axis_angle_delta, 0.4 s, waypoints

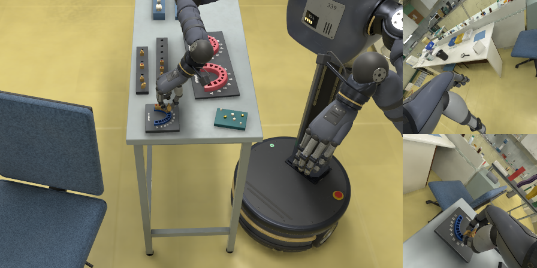R 520 -239 63, 2 -2 -100, 89 -45 3, 3, tips 15 34 124, 16 59 125, 7 44 69, -10 41 61, -22 40 56. L 534 298 334, 0 0 -100, -100 0 0, 96, tips 15 12 123, 21 -106 124, 4 -106 125, -13 -107 122, -28 -104 102. Base. Camera 1223 611 1178, -47 -46 -75, -73 69 3

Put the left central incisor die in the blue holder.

right position: -0.1 -0.1 -1.2; rotation: -0.31 -0.84 -0.44 2.3; gripper: 0.0; thumb: 0.0 0.3 -0.1; index: 0.0 -0.4 -0.1; middle: 0.0 0.0 -0.1; ring: 0.0 0.0 0.0; little: 0.1 0.0 0.0
left position: 0.0 0.0 0.0
base: 0.0 0.0 0.0
